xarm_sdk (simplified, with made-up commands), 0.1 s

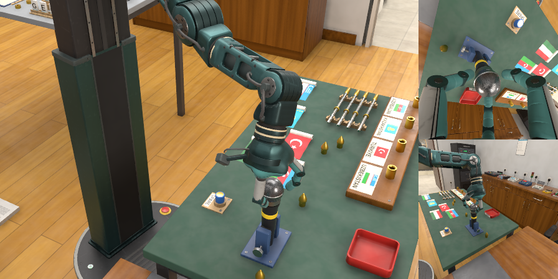R 615 -119 179, -6 28 -96, -22 93 29, 59, tips 0 -39 152, 33 19 152, -33 19 153. Camera 1041 -802 870, -54 61 -58, 75 66 -1
arm.set_servo_cartesian([615.4, -119.1, 178.9, 163.2, 0.1, -166.6])
arm.set_gripper_position(342)
arm.move_thumb(0.0, -38.6, 152.1)
arm.move_index(32.6, 18.8, 152.3)
arm.move_middle(-32.8, 18.9, 152.5)

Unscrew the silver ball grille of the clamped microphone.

arm.set_servo_cartesian([615.1, -118.4, 178.7, 163.5, -0.2, -195.1])
arm.set_gripper_position(344)
arm.move_thumb(0.0, -39.0, 152.0)
arm.move_index(32.9, 18.9, 152.2)
arm.move_middle(-32.5, 18.9, 152.4)
